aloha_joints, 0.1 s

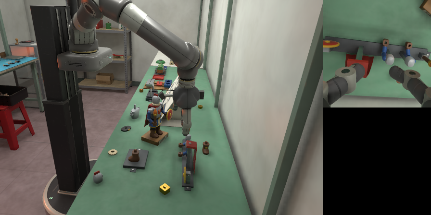R joints 57 63 41 71 -56 71 -133, 627 -364 985, 3 9 -100, -15 98 8, 37, tips 0 -31 176, 30 125 157, 0 29 178, -30 125 157. Torso joints 896. Camera 639 -1185 1425, -12 91 -41, 99 14 3
[1.001, 1.107, 0.718, 1.236, -0.975, 1.240, -2.329, 0.24, 0.000, -0.031, 0.176, 0.030, 0.125, 0.157, 0.000, 0.029, 0.178, -0.030, 0.125, 0.157, 0.896]

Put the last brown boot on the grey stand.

[0.877, 1.159, 0.689, 1.142, -0.986, 1.257, -2.265, 0.24, 0.000, -0.031, 0.176, 0.030, 0.124, 0.157, 0.000, 0.029, 0.177, -0.030, 0.124, 0.157, 0.896]
